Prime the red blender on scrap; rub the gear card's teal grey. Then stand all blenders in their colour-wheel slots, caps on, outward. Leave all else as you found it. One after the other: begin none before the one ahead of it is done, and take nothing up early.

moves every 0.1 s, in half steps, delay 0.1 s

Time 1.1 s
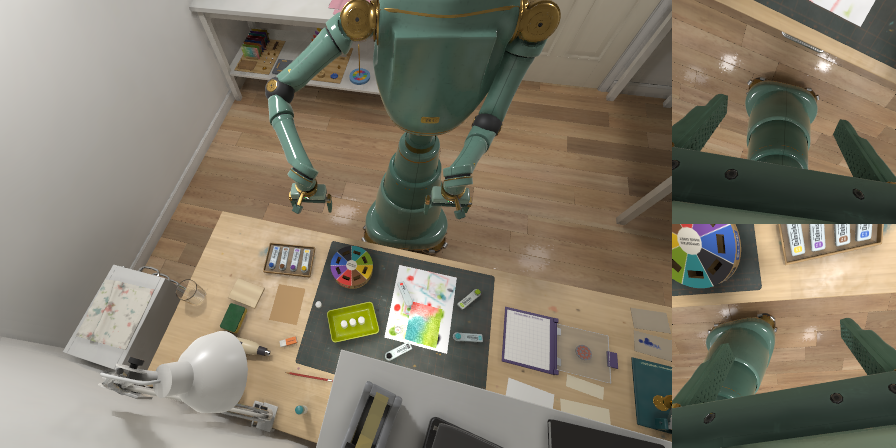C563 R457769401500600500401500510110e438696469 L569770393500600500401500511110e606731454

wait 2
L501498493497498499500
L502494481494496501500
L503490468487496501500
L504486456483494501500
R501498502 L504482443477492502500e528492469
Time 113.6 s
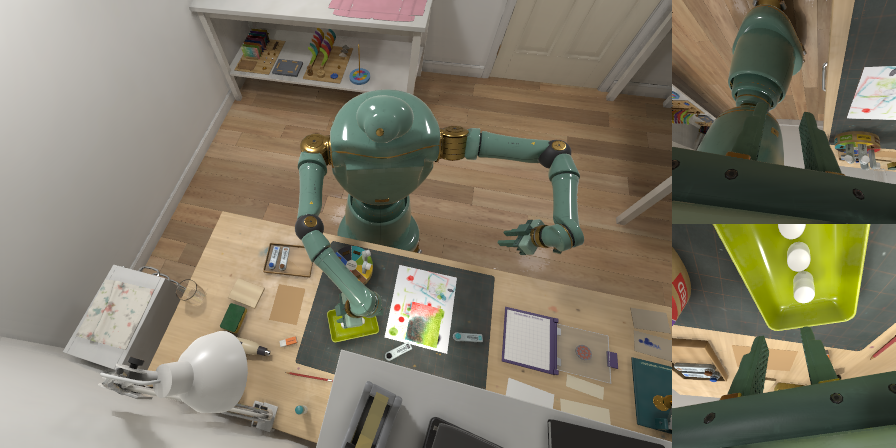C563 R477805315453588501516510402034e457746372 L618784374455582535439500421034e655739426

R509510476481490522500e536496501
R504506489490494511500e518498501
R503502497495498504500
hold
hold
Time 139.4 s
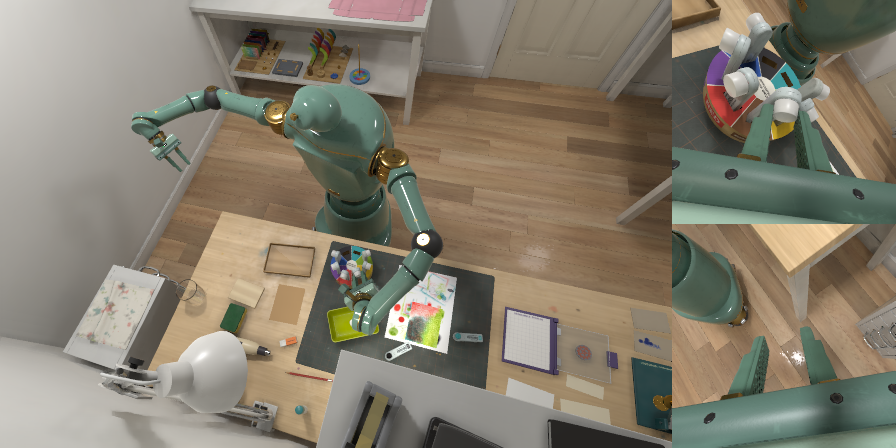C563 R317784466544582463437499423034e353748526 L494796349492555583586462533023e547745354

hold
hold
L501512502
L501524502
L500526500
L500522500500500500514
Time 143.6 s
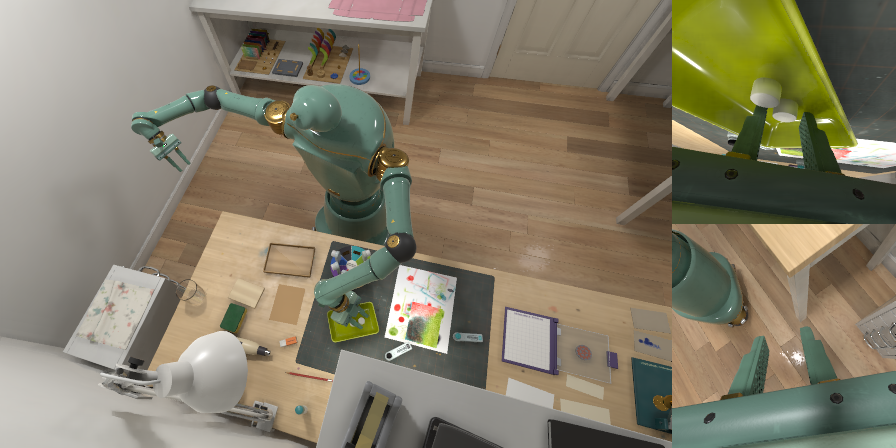C563 R317784466544582463437499423034e353748526 L497821313553580471549499587034e527742351

hold
hold
hold
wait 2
L501478502498500501500
L503456497
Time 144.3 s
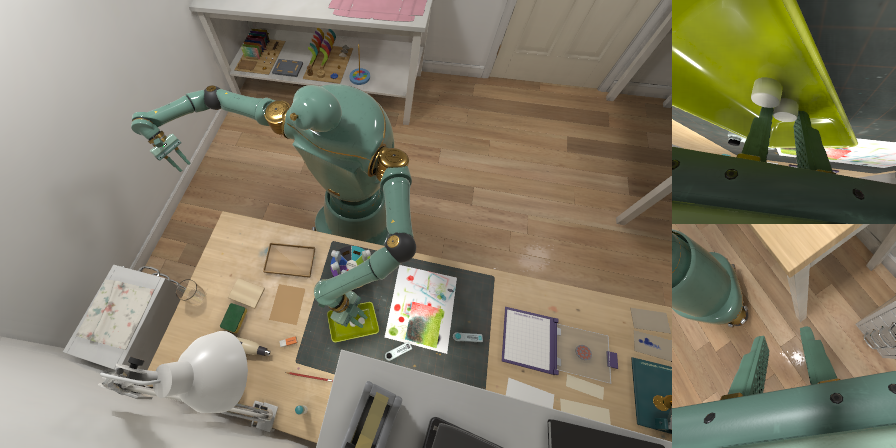C563 R317784466544582463437499423034e353748526 L497821313553580471549499587023e527742351

L517442475499494503500
L531440448500488500500
L544456424500484500500
L550478413500484500500
L549496420499486498500
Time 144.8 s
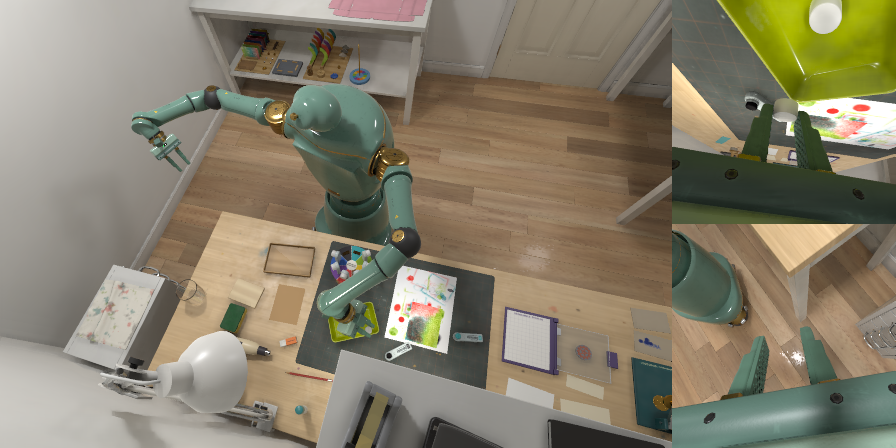C563 R317784466544582463437499423034e353748526 L504808300555580476540500592023e530736352

L540504433497488499500
L530510451497492499500
L519514469498496501500
L508510485498498501500
L504504494
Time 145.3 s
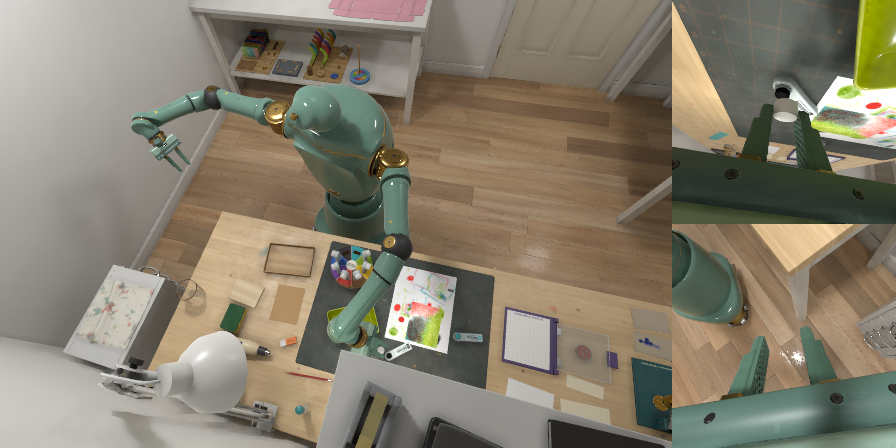C563 R317784466544582463437499423034e353748526 L513810286556580481532500595023e524743351

hold
L500500500
hold
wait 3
L523504494
L544512486501502497500
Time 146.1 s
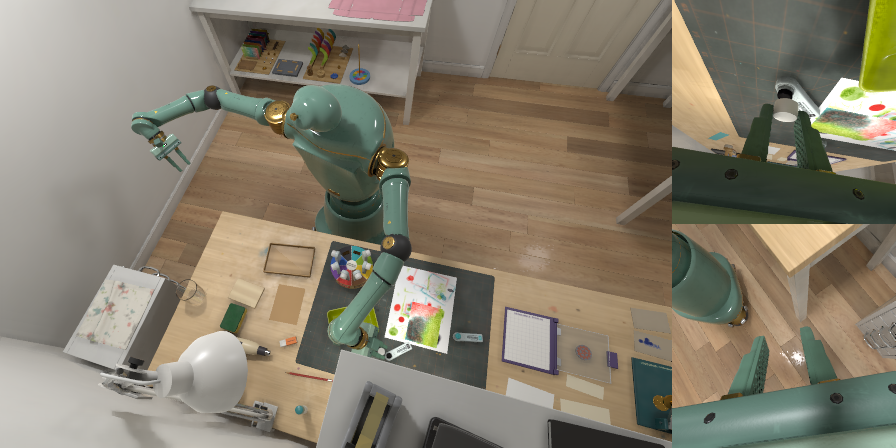C563 R317784466544582463437499423034e353748526 L513810286557580481532501595023e524744351

L536520488
L515524495
L504526500
L501526502
L500524500
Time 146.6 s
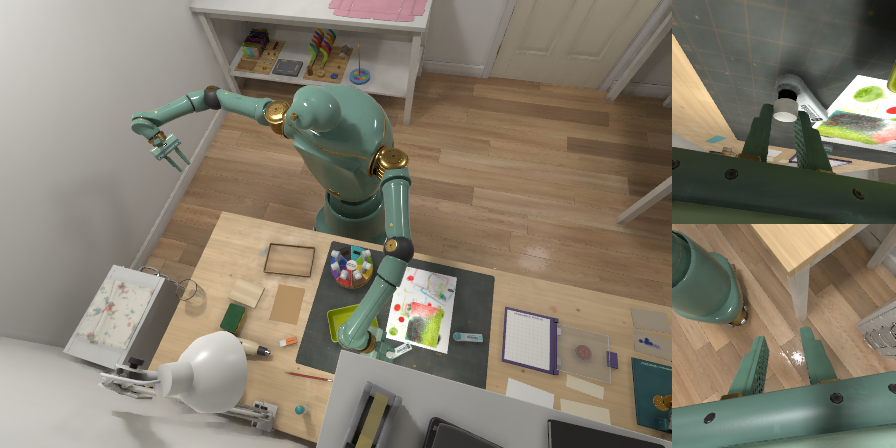C563 R317784466544582463437499423034e353748526 L519816284557580481532500595023e526748351

L500522500
hold
L501510502
hold
hold
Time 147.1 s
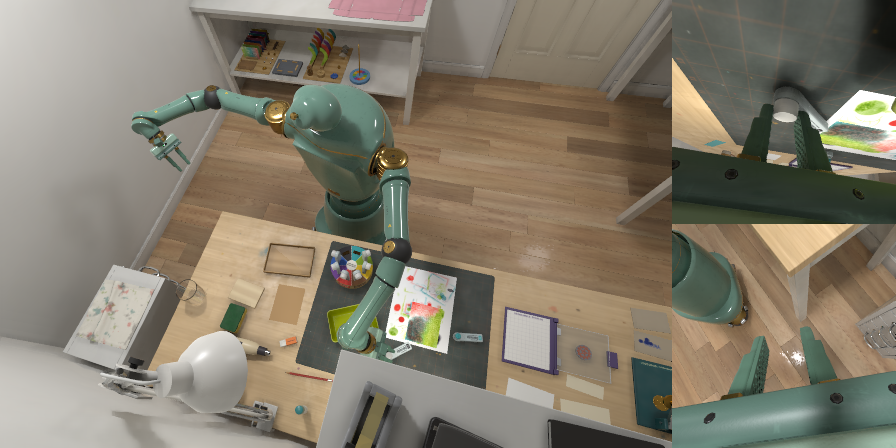C563 R317784466544582463437499423034e353748526 L519819284558579480532500595023e525751351

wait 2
L501488502
L497466503503502501500
L482438508509512500500
L457424522519524498500
L434430539531534496500
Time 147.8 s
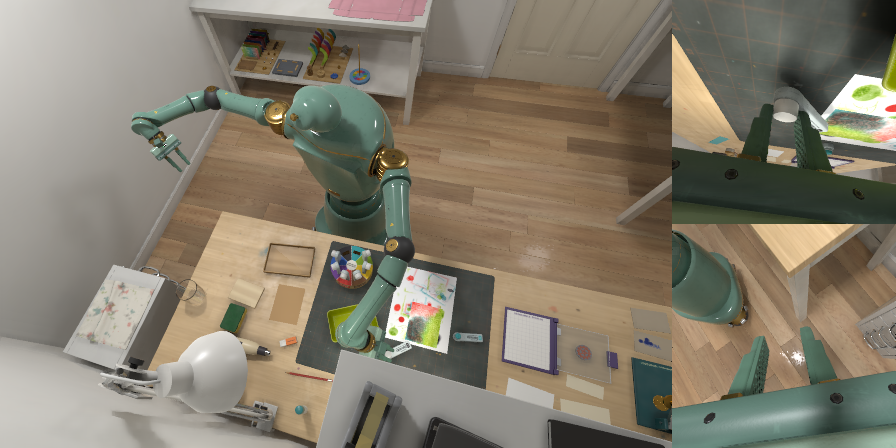C563 R317784466544582463437499423034e353748526 L517812284556580480536497593023e527745351

L417442554542542496500
L410450564547544498500
L409454571551544501500
L414456575551546501500
L415458577550546503500
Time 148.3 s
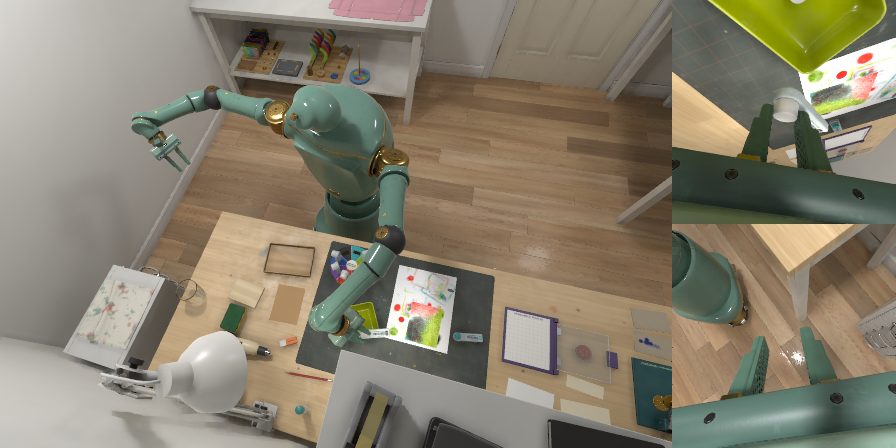C563 R317784466544582463437499423034e353748526 L496797299552585491567466566023e517733353

L414462582551546505500
L416464585551548505500
L420464590549550506500
L426466592547552507500
L433468593547554507500
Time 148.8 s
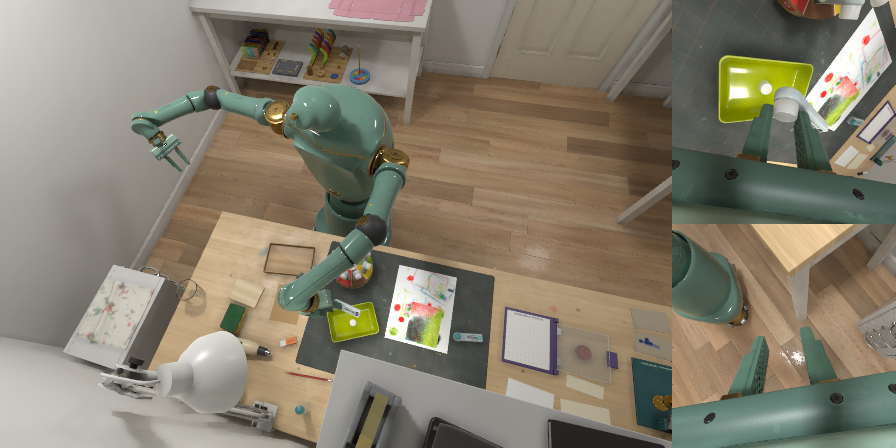C563 R317784466544582463437499423034e353748526 L473786321549587507586451509023e504725358

L438470595547554507500
L444472597546556505500
L451474598546558503500
L461478597543558502500
L470480596542560500500
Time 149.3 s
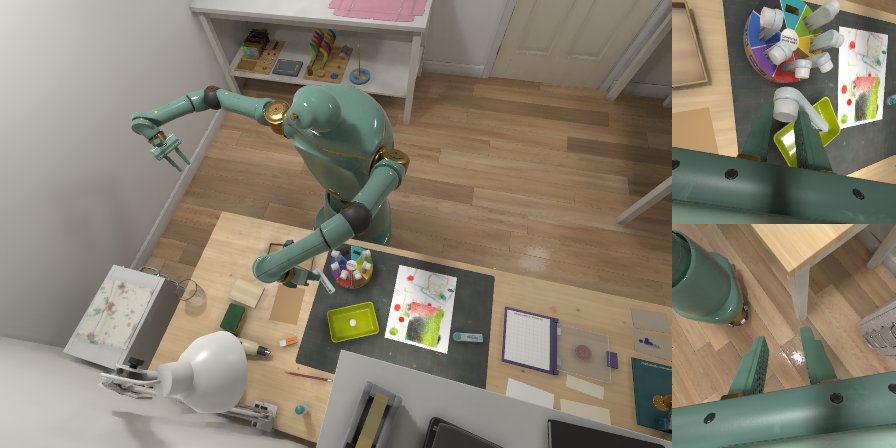C563 R317784466544582463437499423034e353748526 L457779346552584517576464446023e493719365

L480484591541560499500
L490486588540560495500e476486524
L499490582539560493500e476482529
L505494577538560491500
L516496572534562488500
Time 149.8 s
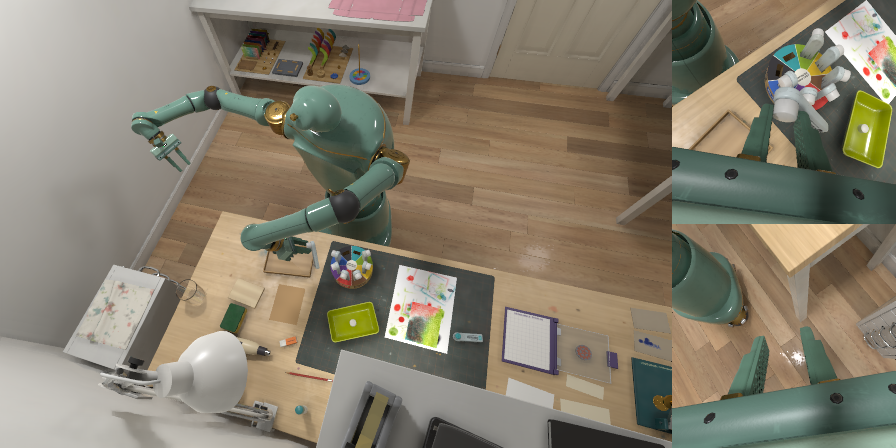C563 R317784466544582463437499423034e353749526 L452775370564576514531492405023e486713373

L524500566533562485500
L531502556532562483500
L537506547529562482500
L542508538527562478500
L544510528525562477500
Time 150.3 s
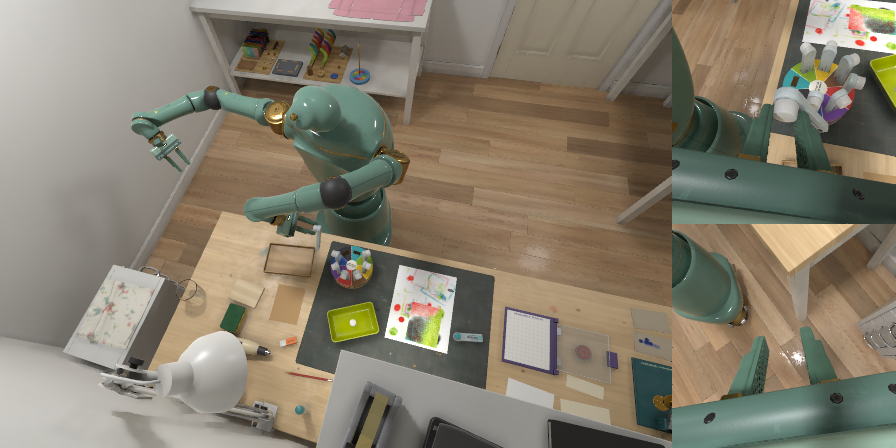C563 R317784466544582463437499423034e353749526 L459775387577564493473522406023e481708381

L548514517524562476500
L552518507523560474500
L551522496522560472500e494506501
L550528488520558473500e495512494
L544536480518550476500
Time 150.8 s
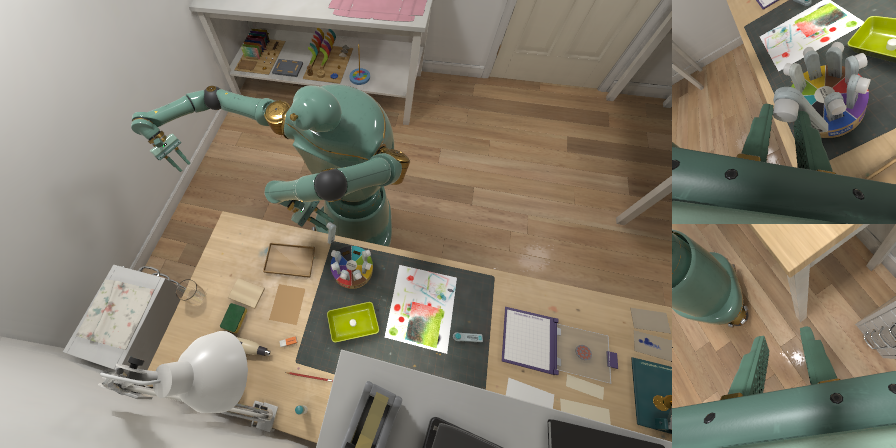C563 R317784466544582463437499423034e353749526 L472780390577550459436552443023e479707385

L537540476515540480500
L526538479511526486500
L517530485507514490500
L509516491
L504504498502502499500
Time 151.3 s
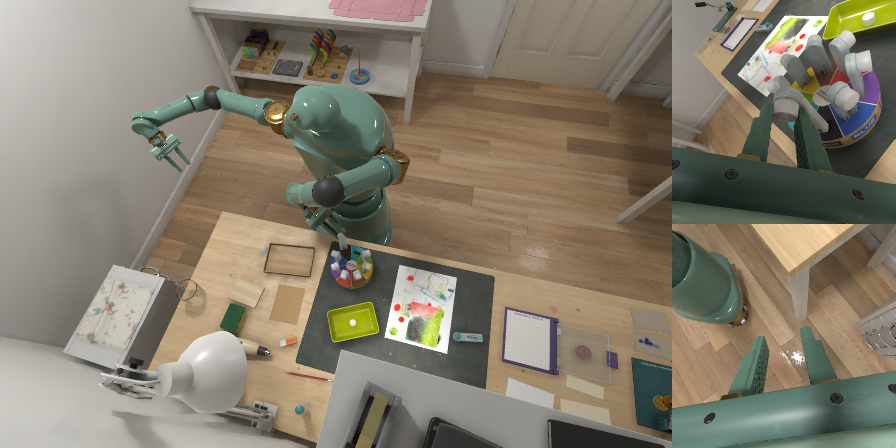C563 R317784466544582463437499423034e353749526 L481790385568543441433569473023e476712382

hold
hold
L500500500
hold
hold
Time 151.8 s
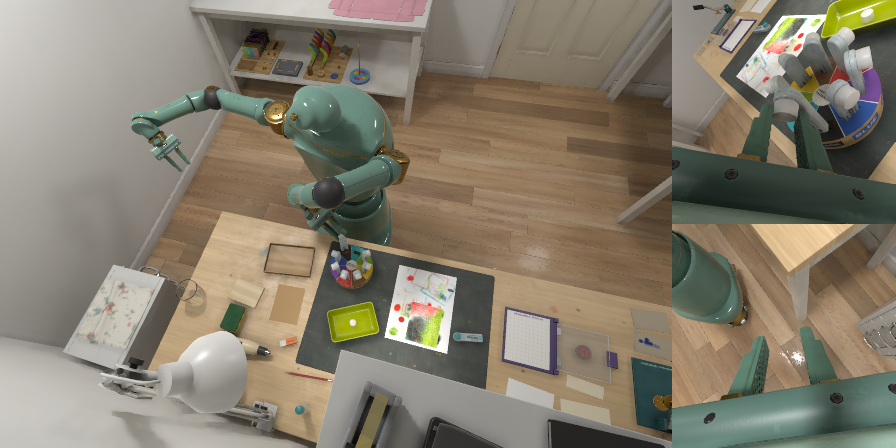C563 R317784466544582463437499423034e353749526 L481791384568544441433569474023e476712382

hold
L507508492497500499500
L510516484
L508516488
L503514497
L500514500
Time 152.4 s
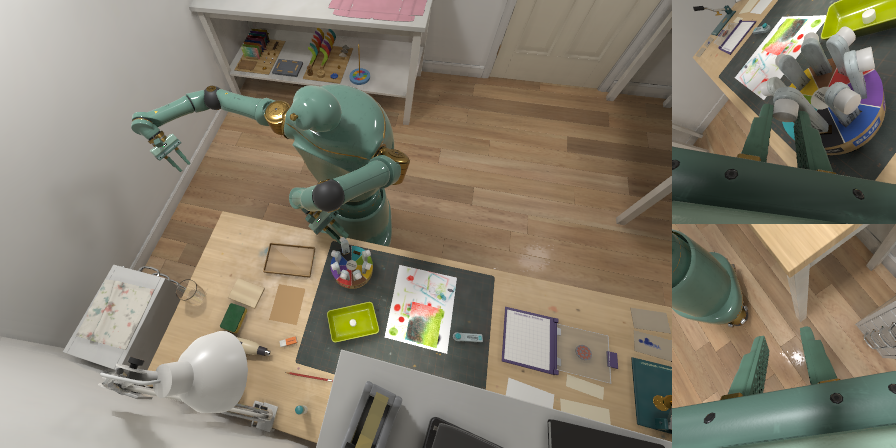C563 R317784466544582463437499423034e353749526 L483793382568543441433570473023e476714381

L500514500
L501508502
hold
hold
hold
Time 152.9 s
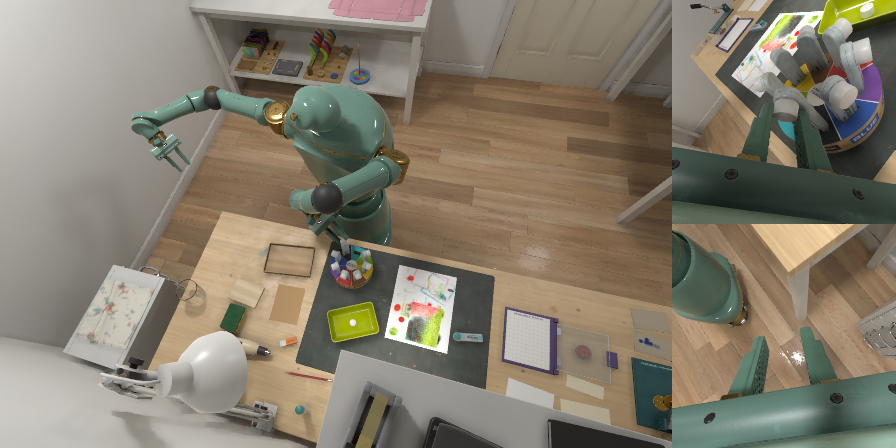C563 R317784466544582463437499423034e353749526 L482796382568543441433569473023e475716380

L502512499
L502524499
L500526500
L501522502498500501515
L501514502498500501511
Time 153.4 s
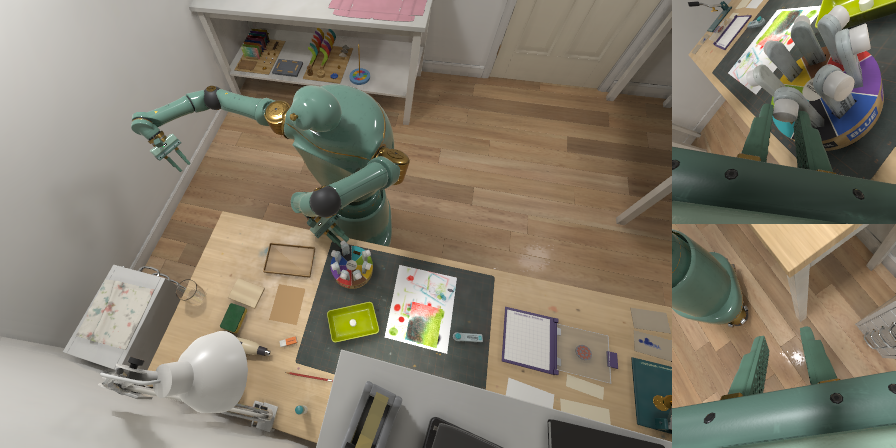C563 R317784466544582463437499423034e353749526 L482801382568542441433569473023e473720380

hold
hold
hold
hold
L487490515503500501500
L474478530503500505500e496490511
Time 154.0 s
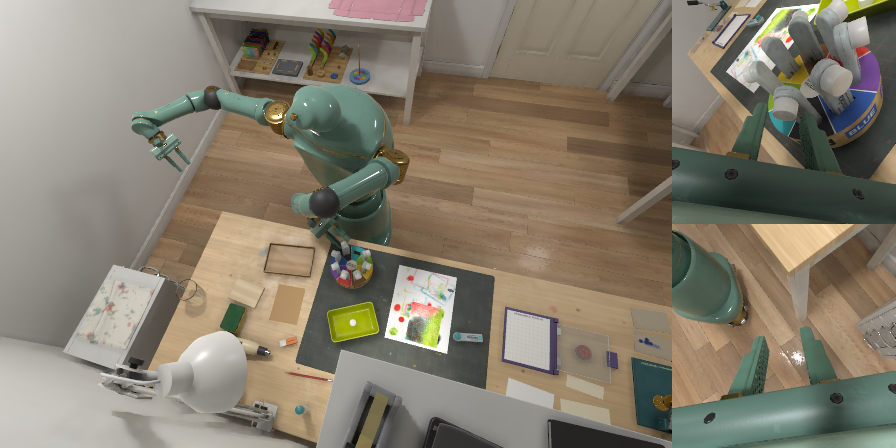C563 R317784466544582463437499423034e353749526 L482802382568542441433569473034e472722380

L481456524499490522500
L499436507500478542500
L524426485501468555500
L541428465501460559500
L552438451503454558500
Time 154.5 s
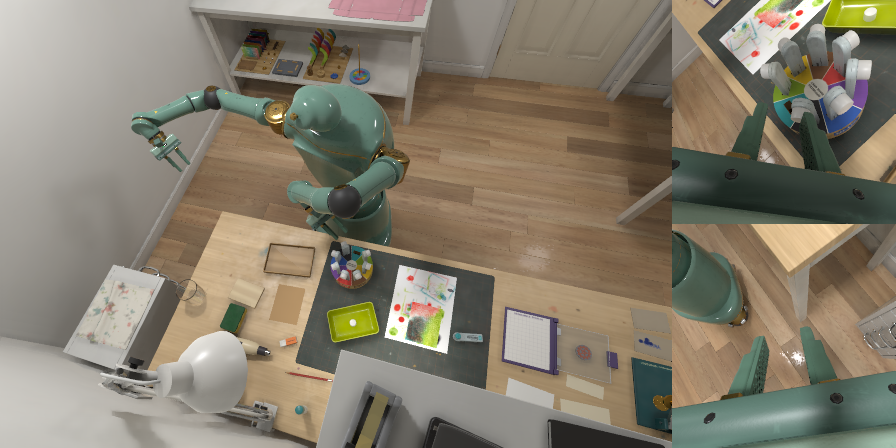C563 R317784466544582463437499423034e353748526 L482787384559565453420544460034e488710373

L560450444506450555500
L564460439508446551500
L567468436511442548500
L566476434514440544500e682568508
L568484433518440538500e655588516
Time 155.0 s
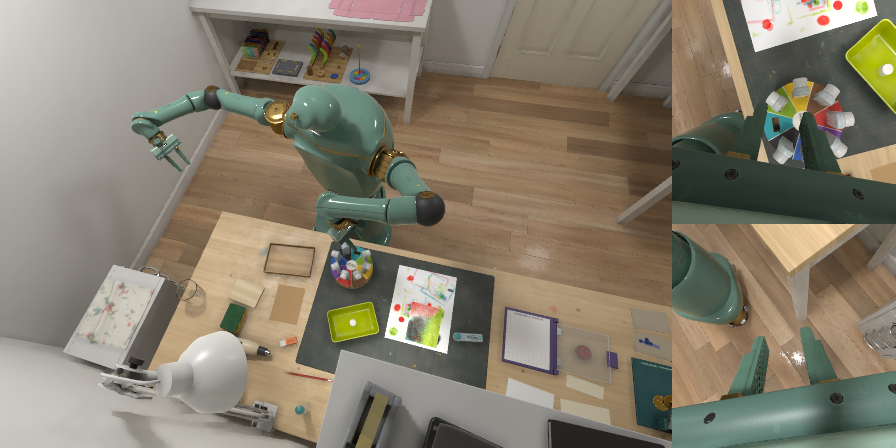C563 R317784466544582463437499423034e353748526 L498775368535592483436511424034e543709364

L569492430521438532500e625592523
L569496430524436528500e597584528
L569502430529436524500e571564529
L569508430533436520500
L567516431536436516500
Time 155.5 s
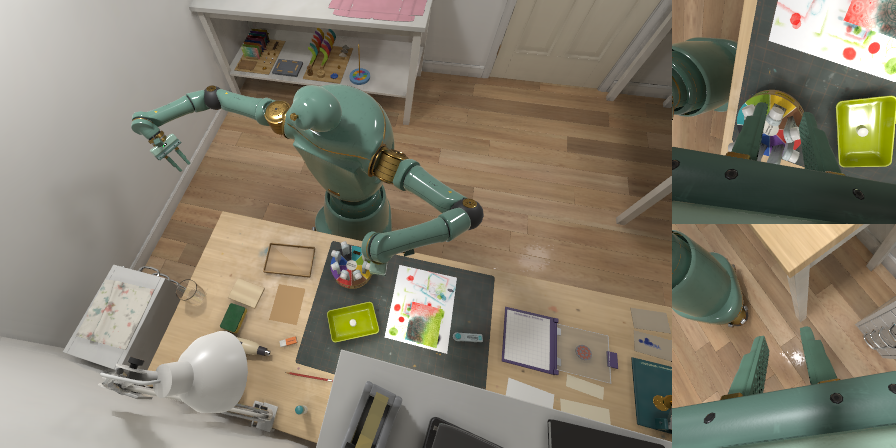C563 R317784466544582463437499423034e353748526 L516774349506598519485520403034e575731371

L565524435538440511500
L558530444538448506500
L545534455535456504500
L530534470525468502500
L518528483517478499500
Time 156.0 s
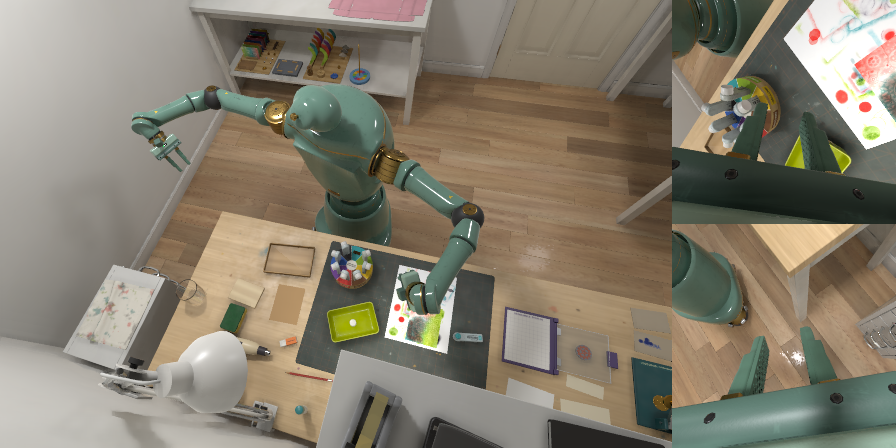C563 R317784466544582463437499423034e353748526 L530781334480585548527552419034e578737371

L510516493510488498500
L504506498
L502502499500500500500
hold
hold
hold
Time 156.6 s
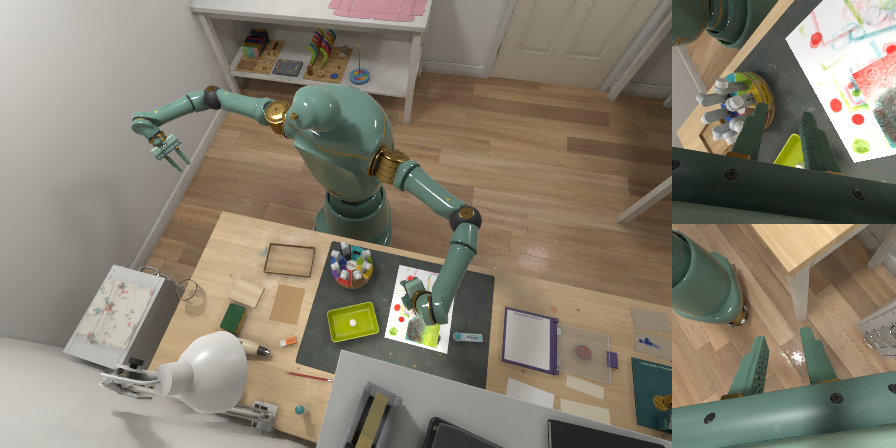C563 R317784466544582463437499423034e353748526 L532784332477582552533557425034e576738369

B500501499
B499504498
B497509497
B496514496
B495519495
B493524493
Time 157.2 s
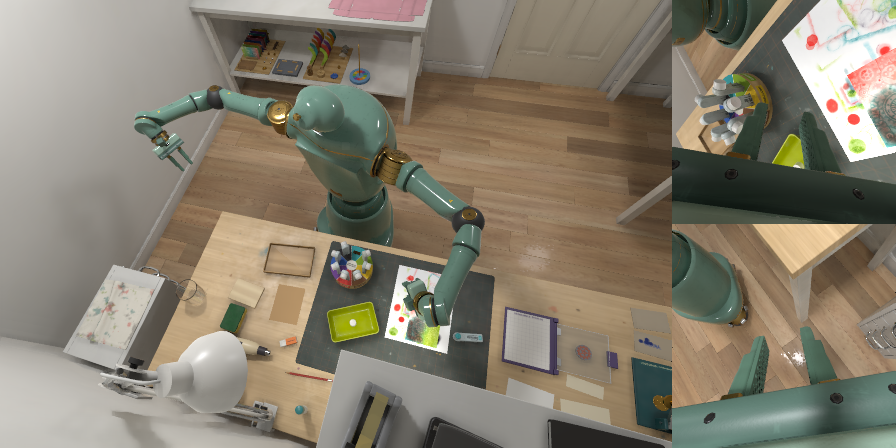C563 R321784467544582463436499423034e357748527 L534784331477582552532557424034e579738367

B492529492
B491533491
B490537490
B489541488
B489544487
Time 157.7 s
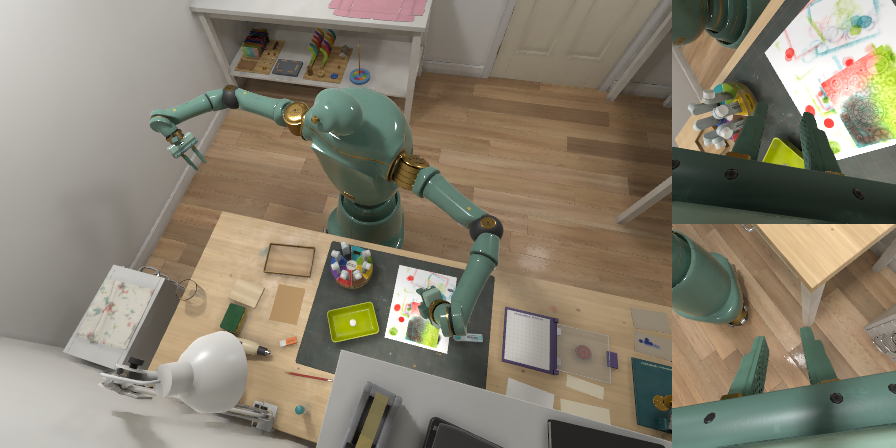C563 R337784467543582461434499425034e375748526 L546784324479582553530557423034e591738360

B488547487
B487550486
B486553485
B485555484
B485556484
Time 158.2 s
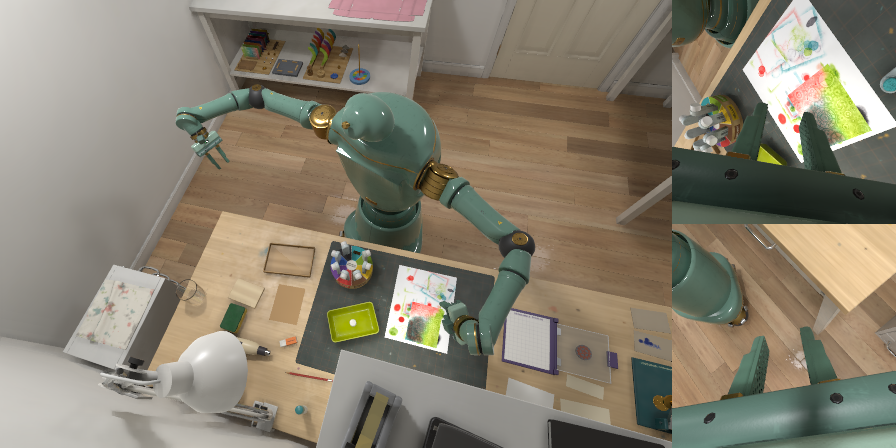C563 R362784466540582459430499429034e403748523 L563784313482582554526557422034e610738346

B485557484
B485558484
B485559483
B485559483
B485558484
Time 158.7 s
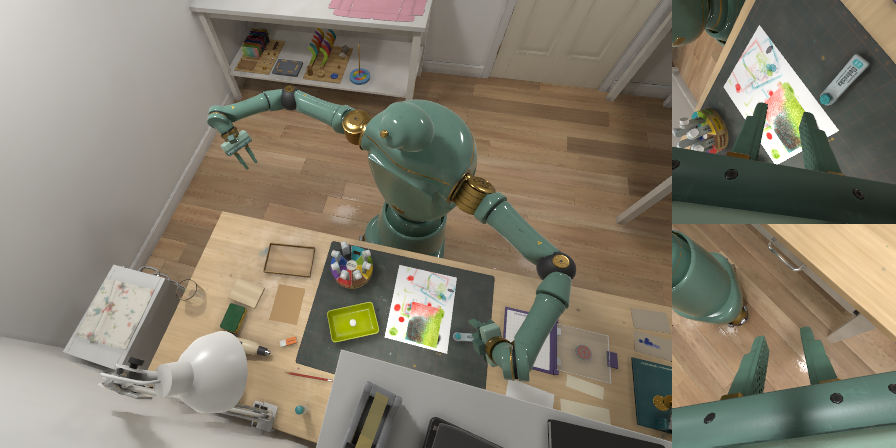C563 R392784464538582457425499433034e436748518 L583784298485582555521557420034e632738328

B485556484
B485555484
B486554485
B487551486
B487549486
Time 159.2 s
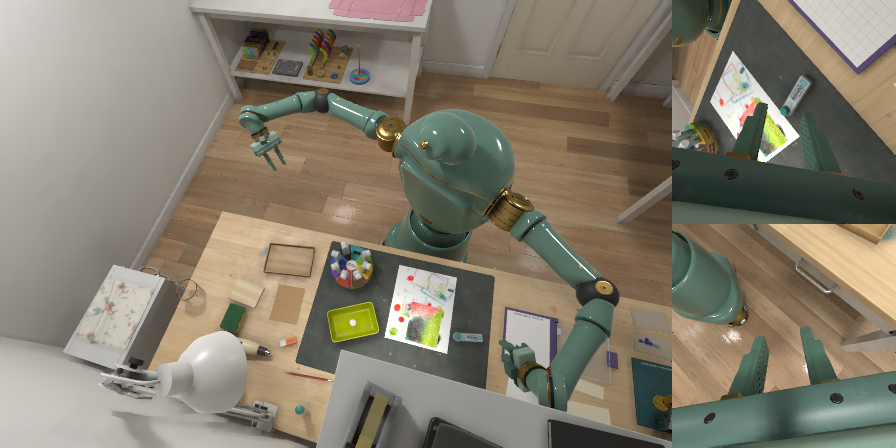C563 R421784460535582455422499438034e469748511 L602784283489582556516557419034e652738310

L499498503 B488546487
B489542488
B490538489
B490535490
B491531492
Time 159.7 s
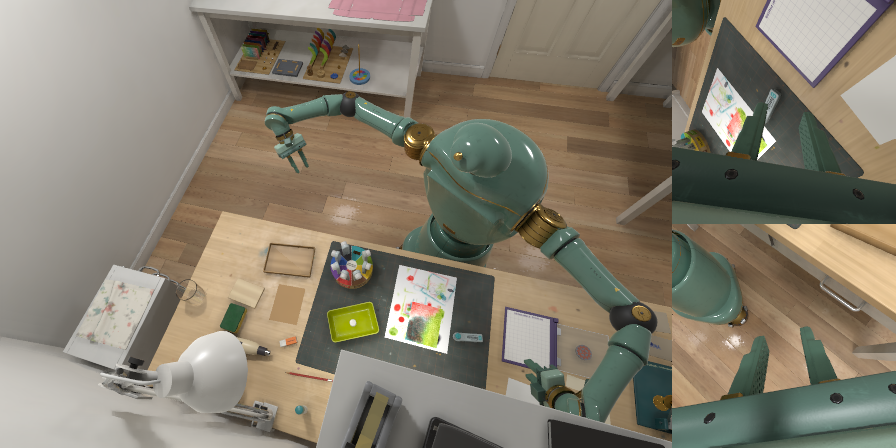C563 R443784455533582453419499442034e494748504 L616784270491582556512557419034e667738294

B493526493
B495521494
B496516495
B497512496
B498507498
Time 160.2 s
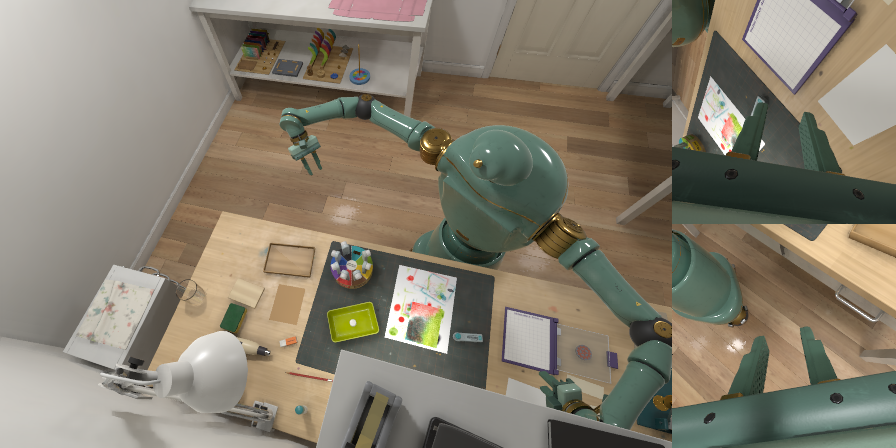C563 R456784452532582452417499444034e507748500 L623784263493582557510557418034e676738286

hold
hold
hold
hold
R506486484496492506500
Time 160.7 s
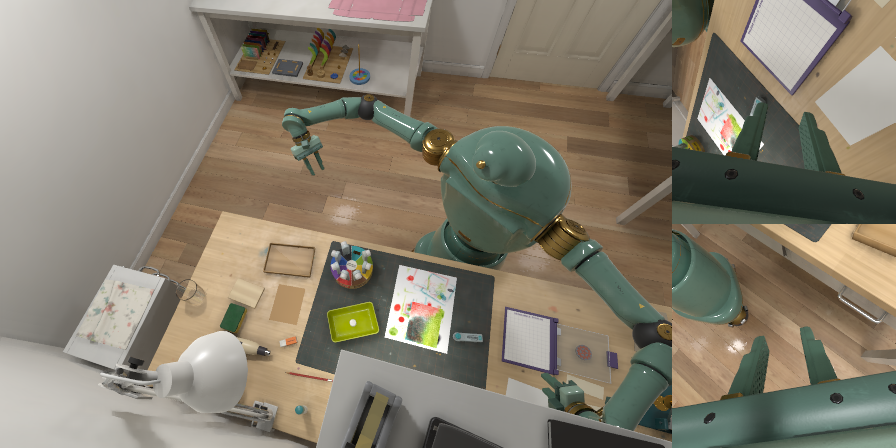C563 R457784452531582452417499444034e509748499 L624784262493582556509557418034e677738284

R507474464493480514500
R513466437489468523500
R519464412484460532500
R522468395481454535500
R521476389481452535500
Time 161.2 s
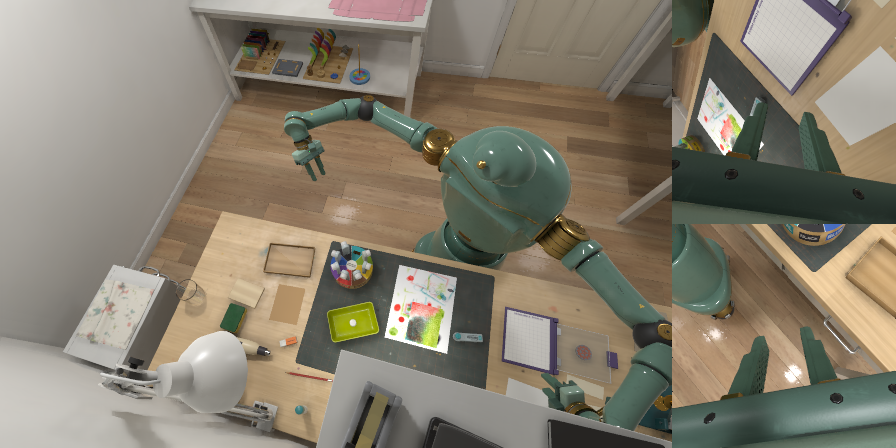C563 R460777439528583452433481428034e508748498 L624784262493582556509557418034e677738284

R522484386481452535500
R524490385481452535500
R523494383479452536500
R523496383479452536500
R523502383479452536500
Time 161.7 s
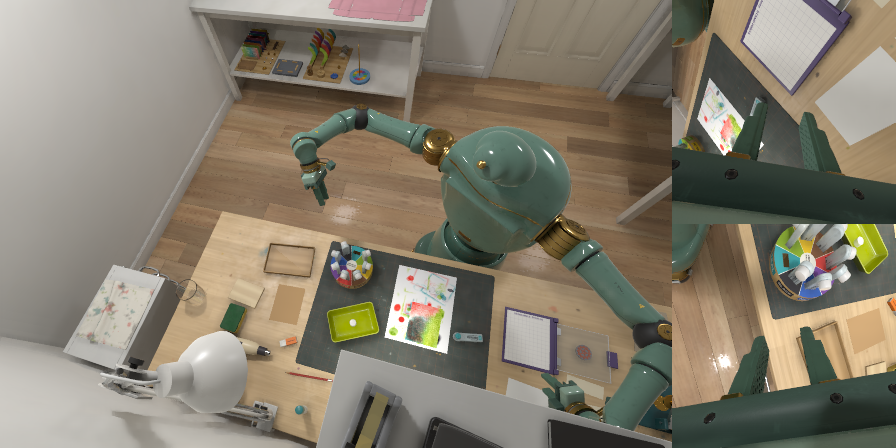C563 R466773408523583449482452414034e500750487 L624784262493582556509557418034e677738284

R523504383479452536500e471506438
R525508383479452536500
R525510383480452538500
R524516385480452538500
R524520385480452538500
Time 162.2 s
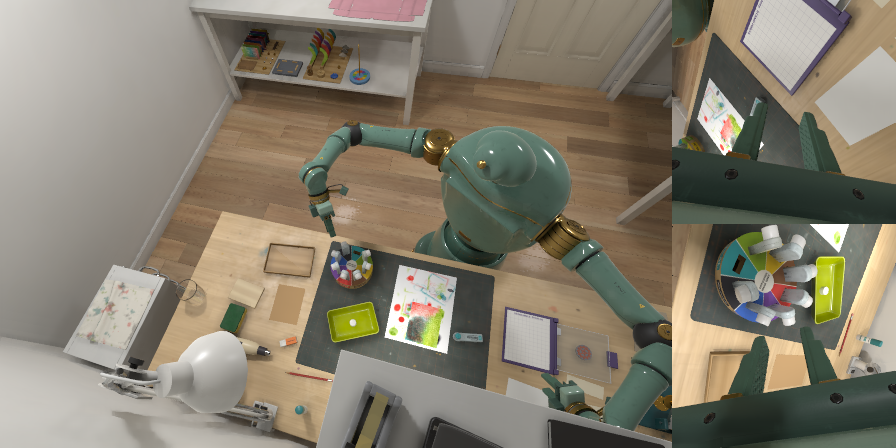C563 R473775376519580444538441429034e493752469 L624784262493582556509557418034e677738284

R524526385479452536500
R523530388481452535500
R524534390482452537500
R522540391480452538500
R522550395479452536500
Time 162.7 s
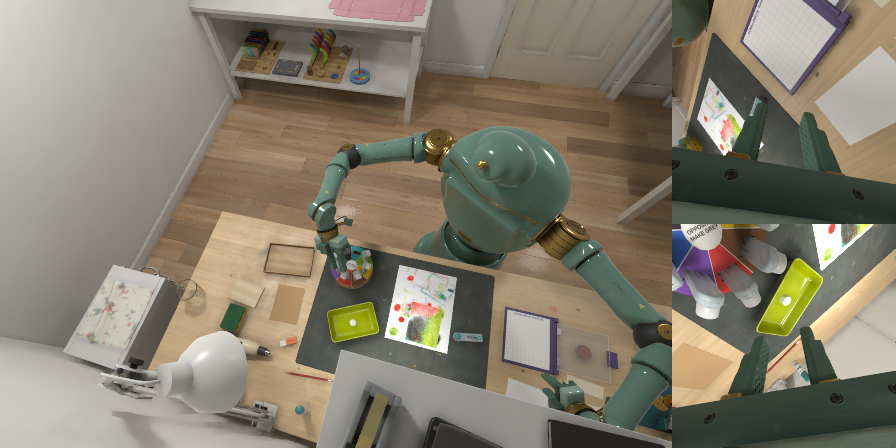C563 R480782345520577439582453467034e490757446 L624784262493582556509557418034e677738284

R522556400479452536500
R521566407480454538500
R518574419481456535500
R513574439484460532500
R510568456486466526500
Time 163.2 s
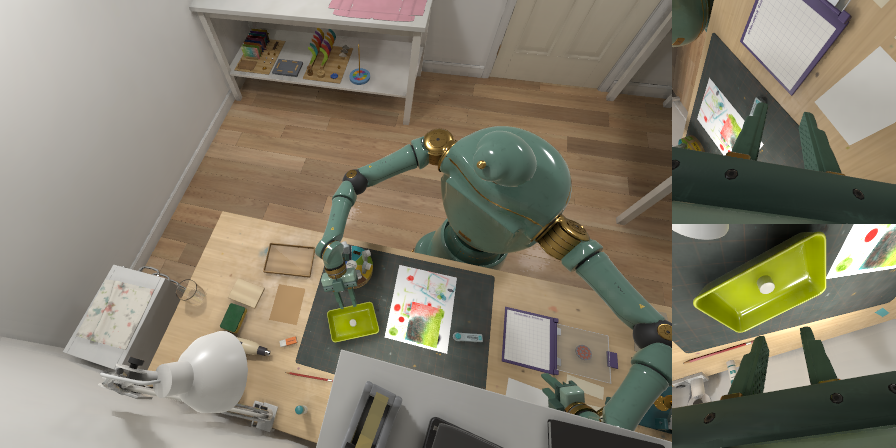C563 R486798318524572435597482515034e495765423 L624784262493582556509557418034e677738284

R505554473490476520500
R502538486493484514500
R502522495497492508500
R501508497
R500500500498500501500
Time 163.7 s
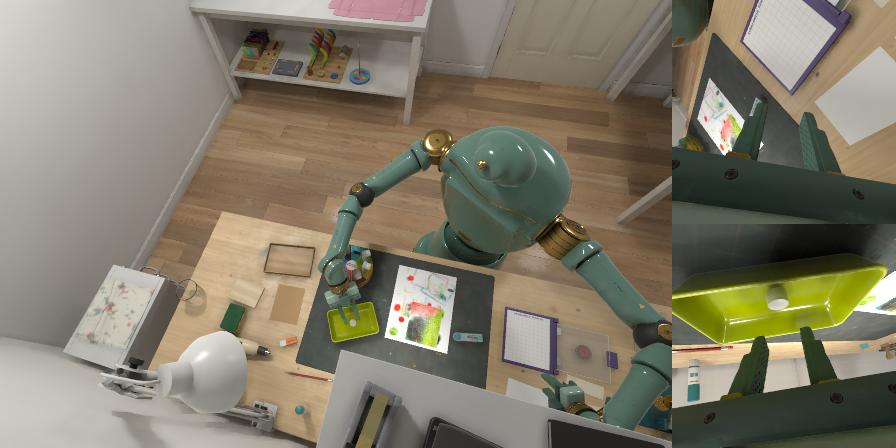C563 R488810311526571434593499536034e500770415 L624784262493582556509557418034e677738284

hold
hold
hold
R505524497
R506546495
